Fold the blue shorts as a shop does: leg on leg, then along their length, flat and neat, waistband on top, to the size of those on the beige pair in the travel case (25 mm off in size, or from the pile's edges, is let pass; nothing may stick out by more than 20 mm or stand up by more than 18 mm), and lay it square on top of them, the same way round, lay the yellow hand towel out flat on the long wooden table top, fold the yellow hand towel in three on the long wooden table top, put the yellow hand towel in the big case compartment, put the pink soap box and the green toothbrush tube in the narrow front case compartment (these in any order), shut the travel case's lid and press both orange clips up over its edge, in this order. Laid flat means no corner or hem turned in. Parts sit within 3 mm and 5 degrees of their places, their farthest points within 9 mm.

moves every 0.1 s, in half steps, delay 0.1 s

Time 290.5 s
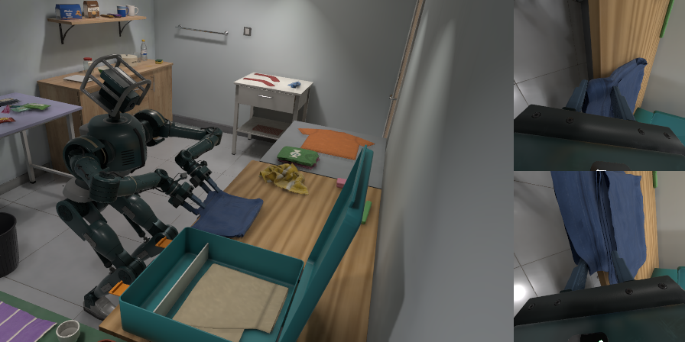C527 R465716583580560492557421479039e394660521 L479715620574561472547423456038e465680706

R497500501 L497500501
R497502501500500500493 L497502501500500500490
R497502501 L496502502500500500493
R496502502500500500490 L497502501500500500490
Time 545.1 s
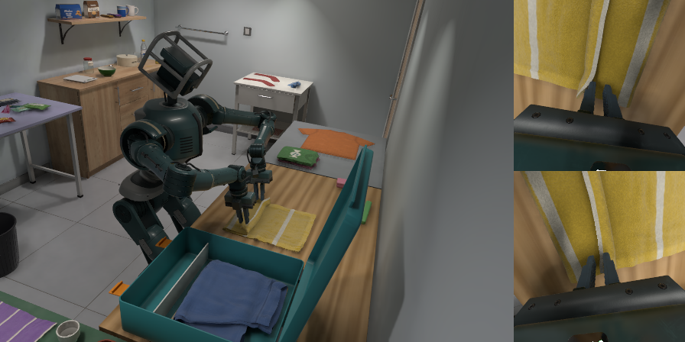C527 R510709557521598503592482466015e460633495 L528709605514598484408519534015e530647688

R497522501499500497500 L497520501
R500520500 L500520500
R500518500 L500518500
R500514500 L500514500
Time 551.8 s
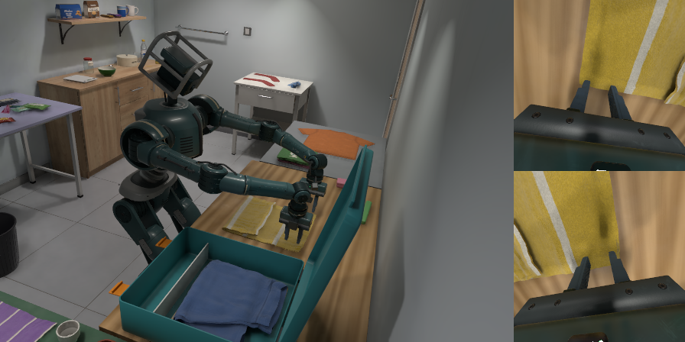C527 R557709534501599511594502465035e483642520 L579709590495599490406499535034e532647651

hold
hold
hold
B506498502
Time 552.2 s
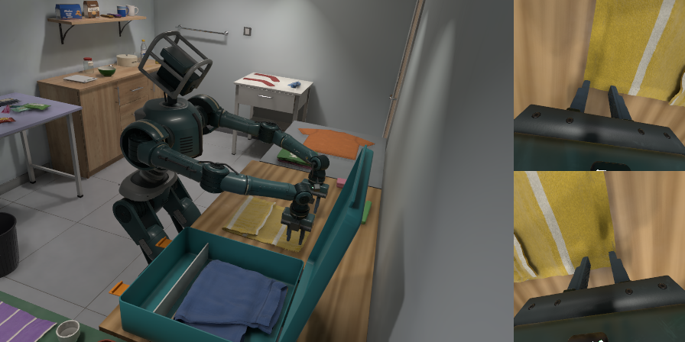C527 R558710533502599510594502465035e483642521 L581709590495599490406499535034e532647649

B514497504
B517496504
hold
hold
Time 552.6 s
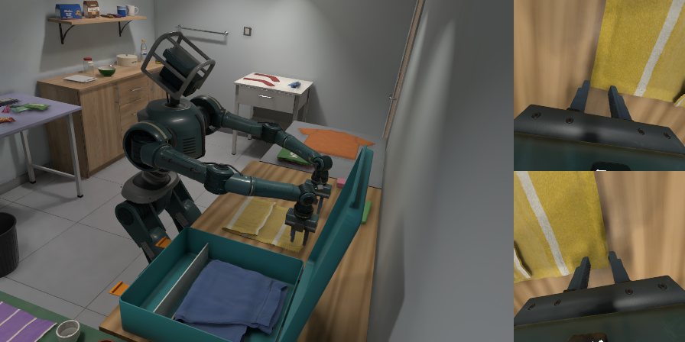C527 R563710532502599510594502466035e488642519 L585709589495599490406499534034e535647648

hold
hold
hold
hold
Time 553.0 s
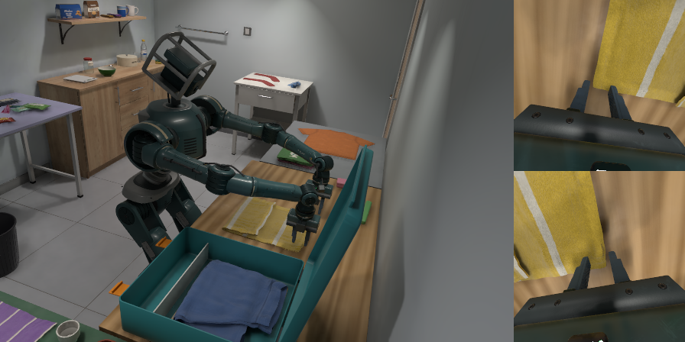C527 R563710532502599510594502466035e488642519 L585709588495599490406499534034e535647647

R498502499 L500502500
R499512495501500503500 L498512499501500503500
R496524491502500504497 L498522496502500504500
R495530490502502504500 L498528496502500504500
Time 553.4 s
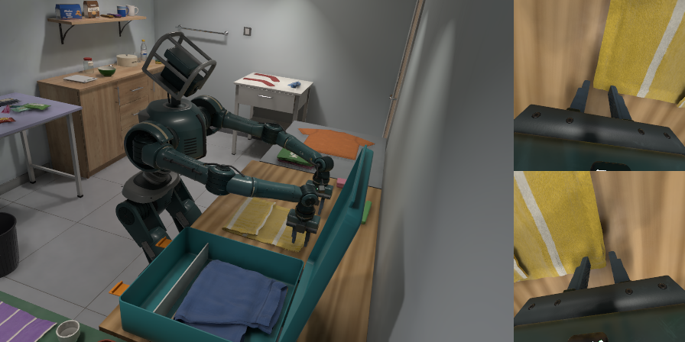C527 R563711531501599510594502466035e488643519 L585710588494599490406498535034e535648647

R496528488501502503500 L498526496502502504500
R497518493 L498516499
R499506497 L500506500
L502502501500500500497
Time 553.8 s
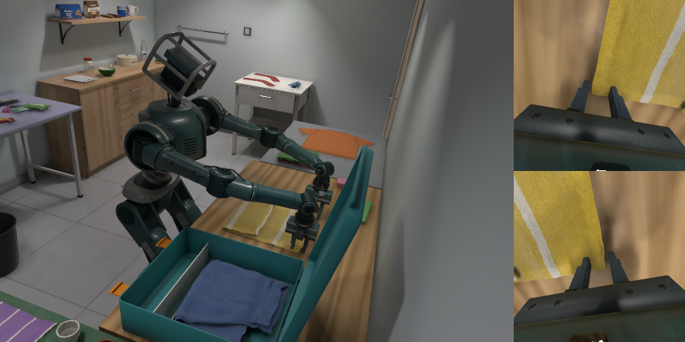C527 R562716529499599511594505465032e489646521 L584715588492599492406495535034e534650642

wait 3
R500502500 L500504500
R500504500
R500506500 L500506500
hold
R500506500
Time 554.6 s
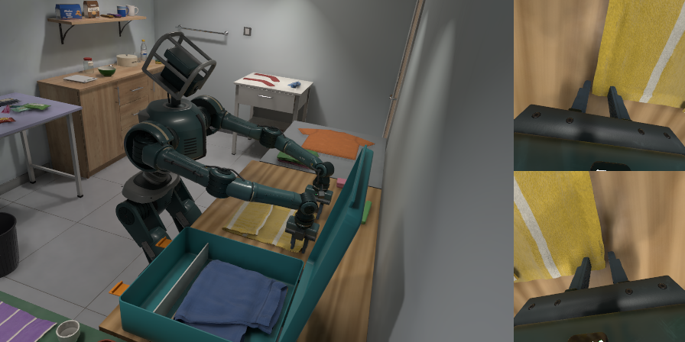C527 R562716529499599511594505465032e489646520 L584715588492599492407495535031e534650642

L500508500
R500508500
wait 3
R498508499502500501496 L500508500500500500496
R497508501 L497508501
R497508501500500500495 L497508501500500500494
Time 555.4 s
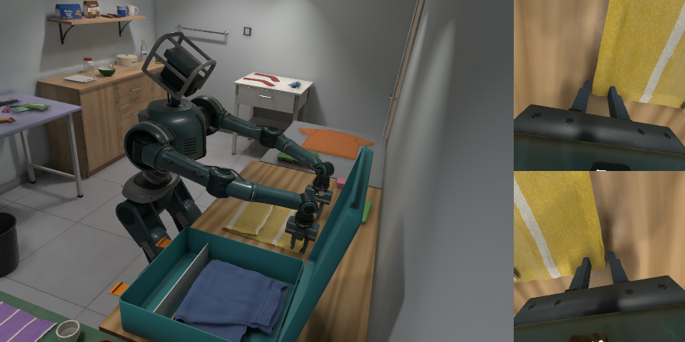C527 R562716529499599512594505465029e489646521 L584715588492599492407495535028e534650642

R495508501 L497508501
R495508501500500500493 L497508501500500500495
L496508502
R497508501500500500496 L496510502500500500496
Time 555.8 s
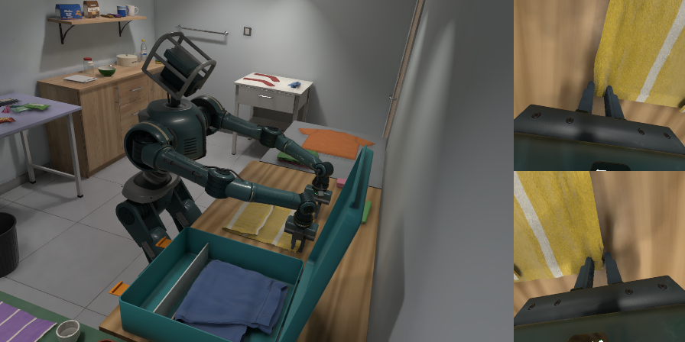C527 R560716530499599512594505465018e488646519 L583715588491599492407495535017e534650643

R497506501 L495508501
R497506501500500500495 L495510501500500500496
R495508501 L493510503
R495508501500500500497 L496508502500500500497
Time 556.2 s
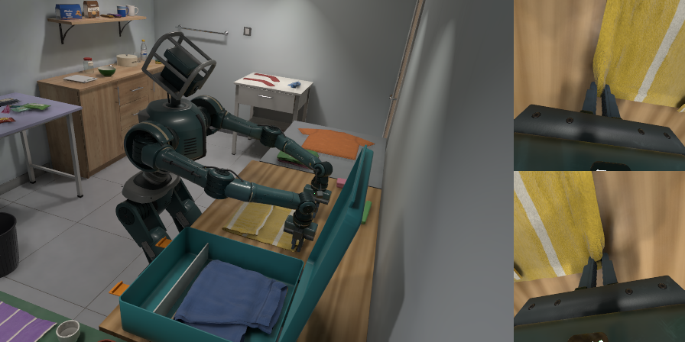C527 R560716530499599512594505465010e488646518 L583715588492599492407495535009e535650645

R495508501 L493508503
R494508499 L495510501
R494508499 L493510503
R494508499
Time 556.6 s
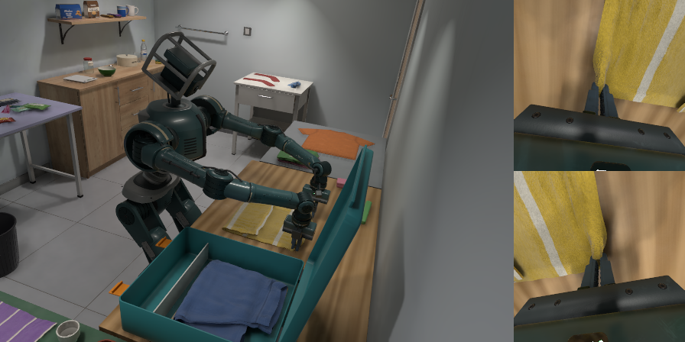C527 R559716530499599512594505465006e487645516 L582715588492599492406496535005e535650647

L496508502501500503490
hold
L497510501
hold
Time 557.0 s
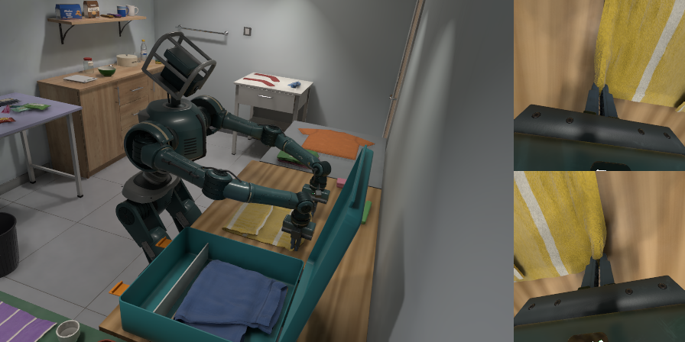C527 R558716530499599512594505465005e486645516 L581715589492599492406495535004e535650647

hold
R496500500 L493504503
R492492502497500501500 L490496505500500500500
R485482505 L483482508501500498500
R479470508497500498500 L477470511499500497500
R472462511498500496500 L469462512498500496500
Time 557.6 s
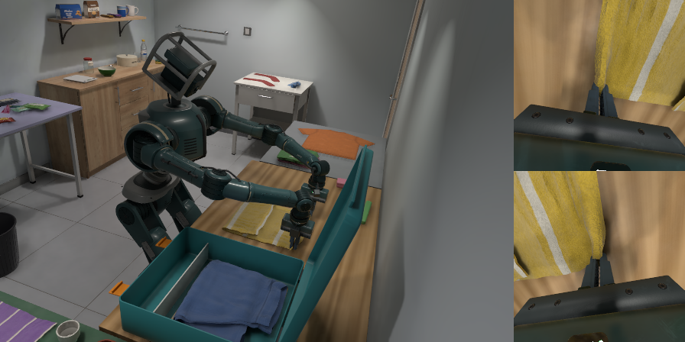C527 R557714531499599511594505465005e485644513 L580714590492599492406495535004e536649651

R467458512499500495500 L467460512499500495500
R463458515499500495500 L461458514499500495500
R460458515499500495500 L457458516498500496500
R459458517499500495500 L457458516498500496500
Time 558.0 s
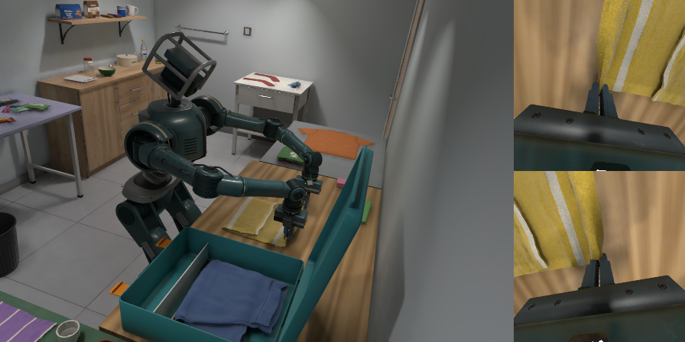C527 R550706534503600509594501465005e479637505 L573705592496600491406500535004e537646662

R460458515497500493500 L457460516499500495500
R460460515497500493500 L460458515497500493500
R460460515497500493500 L460458515497500493500
R460462515497500493500 L460462515497500493500
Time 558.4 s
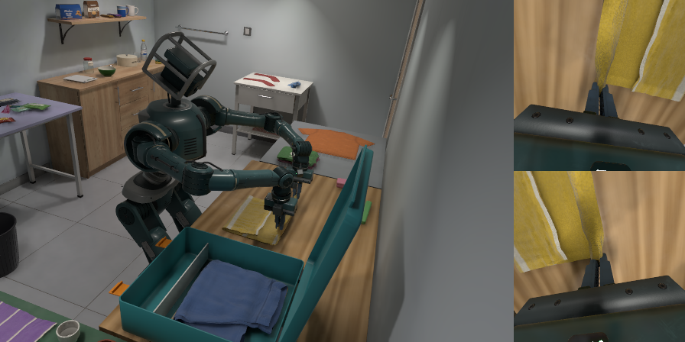C527 R542697537508599507594495465005e472632498 L564697596500599489406504535004e537642672

R460464515497500493500 L457464516498500492500
R459464517498500492500 L456464518496500491500
R456466518496500491500 L455464517496500491500
R454472519496500491500 L452472517496500491500
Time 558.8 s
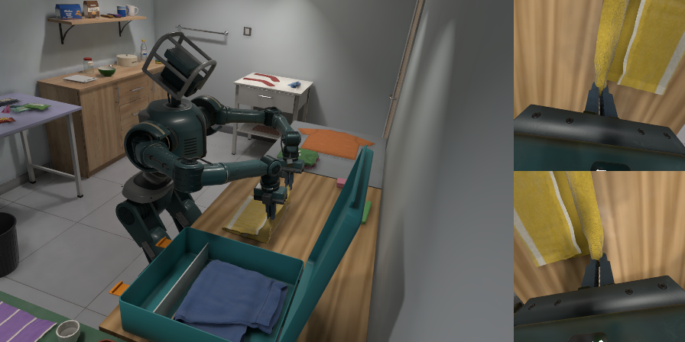C527 R533689540513599505593489465005e466627493 L555689599507599487407511535004e536638680

R454482519496498491500 L451482519496500491500
R451496519497500489500e472486485 L450494521496500488500
R451506519496500488500 L448506520496500488500
R451514519496500488500 L449514518496500488500
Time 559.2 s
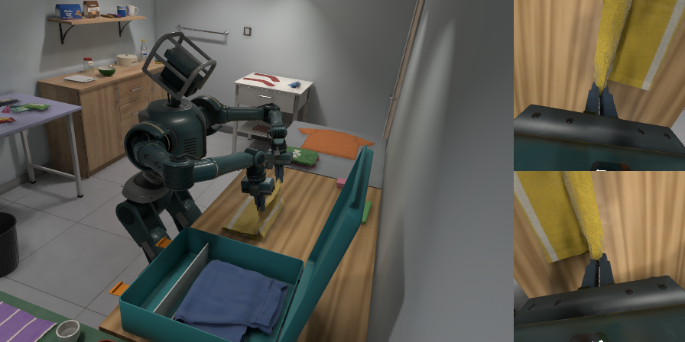C527 R523685544521598503592481466005e460624490 L545684603514598484408519534004e534636687

R454520519496500488500 L452520517495500490500
R456526515495500490500 L455526517496500491500
R459532513496500491500 L457532516496500491500
R464536513496500491500 L463534515497500489500
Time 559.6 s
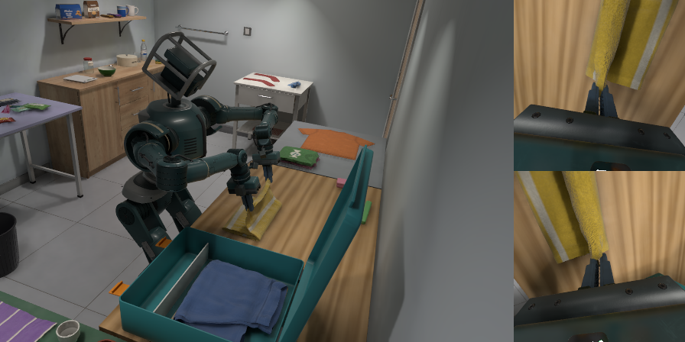C527 R513689548530596499590472467005e456625487 L535688607522596481410528533004e532639692

R467538512496500491500 L466536514496500491500e494512513
R469536512497500493500 L467536512498502492500
R472536511499500495500 L469536512497502493500
R475536510499500495500 L472536511499500495500
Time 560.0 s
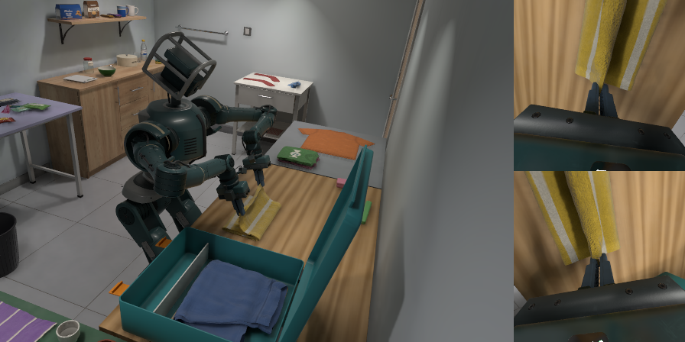C527 R506696551536593497588465467005e455629487 L528696610529593479412535533004e531642694

R476536509497500493500 L475534510498500496500
R477534507 L478532510498500496500
R480532506498500496500 L481530507499500495500
R484530507499500495500 L482528506499500495500
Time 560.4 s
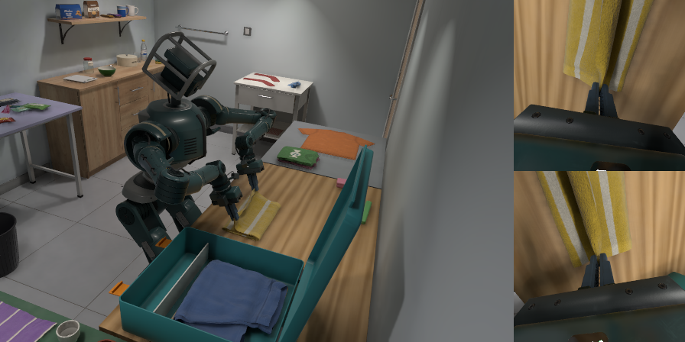C527 R501704553539592496587462468005e456634487 L522703612532592477413538533004e530647695

R487528506e510516504 L485528505498500496500
R488526504499500497500 L488526504498500496500
R491522504 L491524504
R495518501498500499500 L495518501
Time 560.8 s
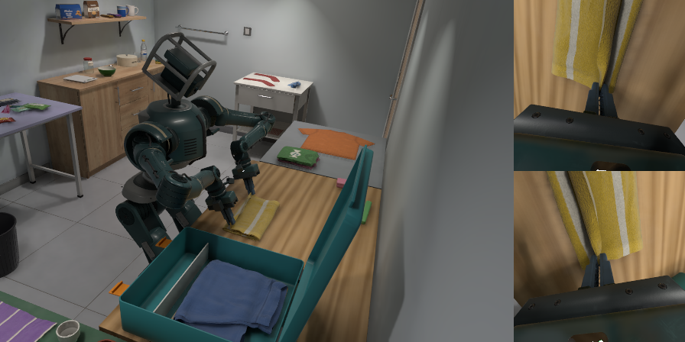C527 R498710554542591495585459468005e457638487 L519709613535591476415541532004e529651695

R498514499 L499514502
R500508500
hold
hold
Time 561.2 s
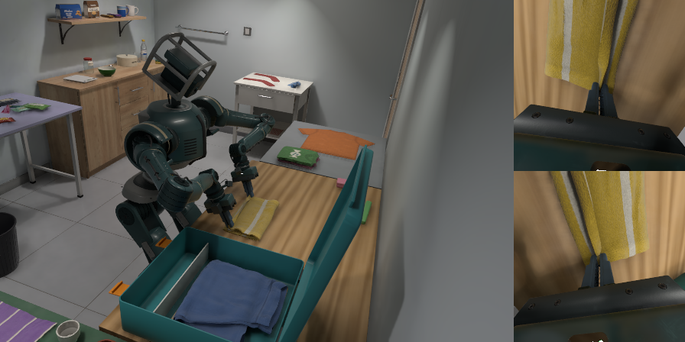C527 R497712554542590494585458469005e458640488 L519712614535590476415542532004e529653695

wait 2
L500500500500500500509
R500502500
R498502499500500500505 L498502499500500500510
R497504501502500501500 L497504501500500500505
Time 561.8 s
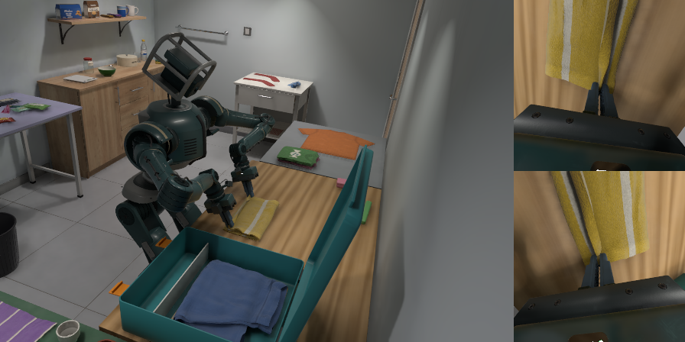C527 R497713555542590494585458469005e458640488 L519712614535591476415542532010e529653695

R497504501502500504512 L496504502501500503500
R496504502503500507500 L496504502503500507500
R495502501504500509517 L495502501505500510511
R493502503505500515500 L495502501505500515500
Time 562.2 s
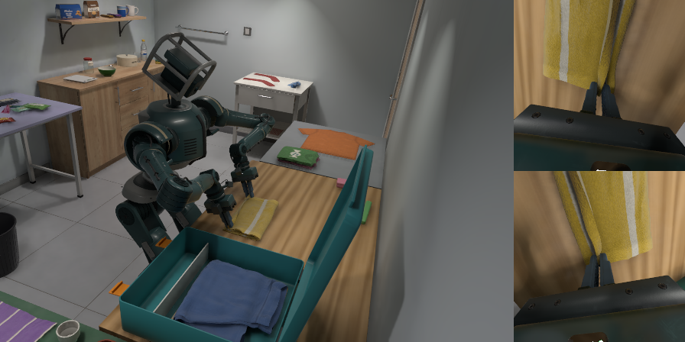C527 R496713555539592496587462468007e458640488 L518713614532592477414539533010e529653695

R493502503506500520514 L493502503507500519511
R493502503508500521500 L493502503508500521500e503486499
R493504503508500521503 L493502503508500521503
R493504503507500519500 L493502503506500520500
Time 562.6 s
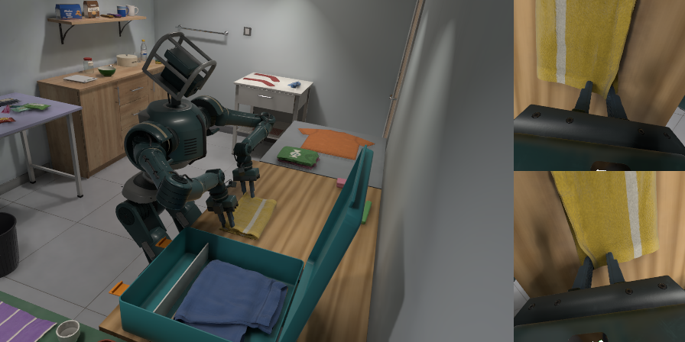C527 R495713555527596500591475466028e457638487 L516713614519596482409525534028e529651695

R491502504507500519500 L492504502506500518500
R485500505507500516500 L488500504505500515500
R481500507504500512500 L481500507506500513500
R477500507503500511500 L478500510505500510500
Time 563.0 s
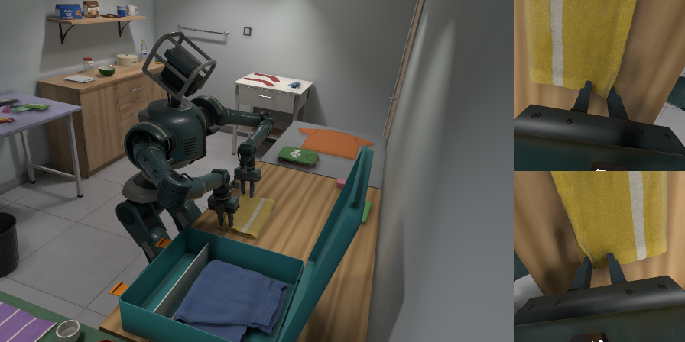C527 R493713556515599505593488465028e457637487 L514713615507599486407512535028e530650695

R476500509503500511503 L476500509504500509503
R476500509502500508503 L476500509502500508500
R476500509503500507500 L476500509501500505500
R479500508502500504497 L478500510502500504497
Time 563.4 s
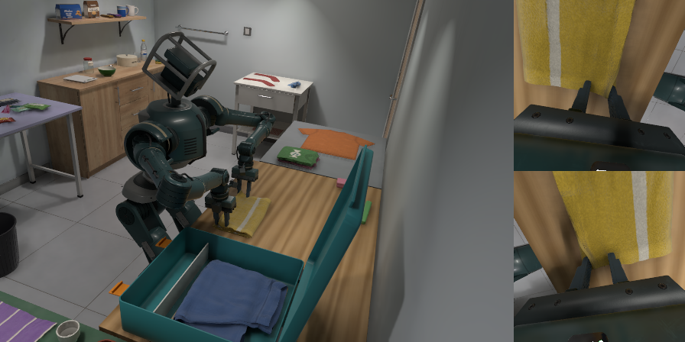C527 R488713558508599507594495465031e457637487 L509713617501599488407505535031e529650695

R481498507502500504500e499494497 L480498506504500505500
R484490507503500507500 L484488507503500507500
R488478504502500508497 L491478504502500508497
R500470500502500508500 L500470500502500508500e503480502
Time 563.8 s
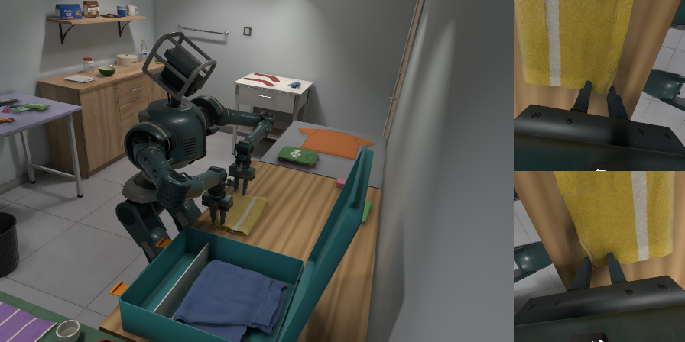C527 R484712559504600509594499465025e457636487 L505711619498600490406501535025e530650695

R511468497504500509500 L510468495504500509500e507474493
R518472494503500507500 L519472493503500507500
R516478493501500505500 L519480493502500504500
R512488496501500503500 L511490497501500503500
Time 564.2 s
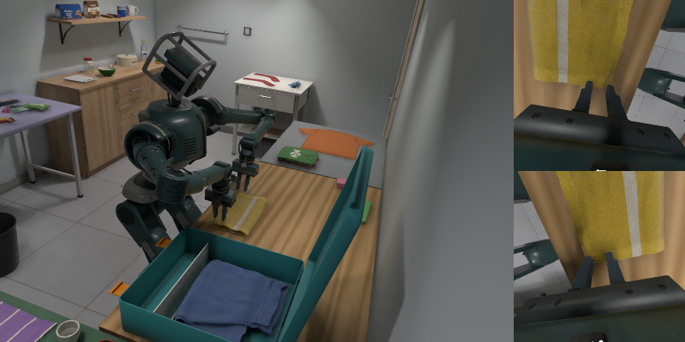C527 R486706559499599511594505465025e456633487 L508705617492599492406495535025e530646695

L503496499
R500500500
hold
B499500500
B490500500
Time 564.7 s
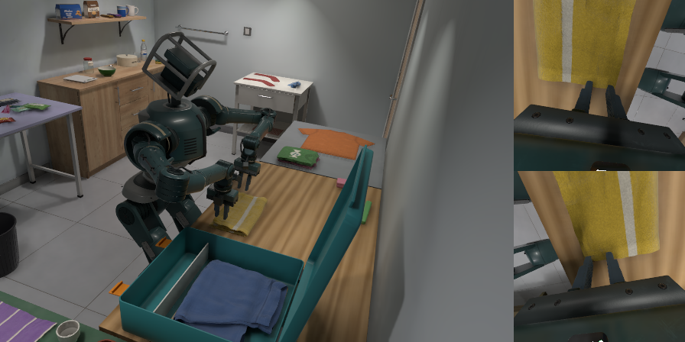C527 R487705558498599511594506465025e456632487 L508704617491599492407494535025e531645694

B475500501
B460500501
B452501501
B454501501
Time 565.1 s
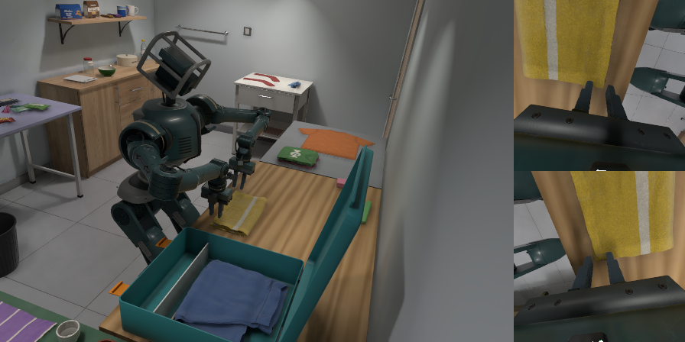C527 R479705561498599511594506465025e448632490 L500704620491599492406494535025e522645698

B466500501
B484500500
hold
hold
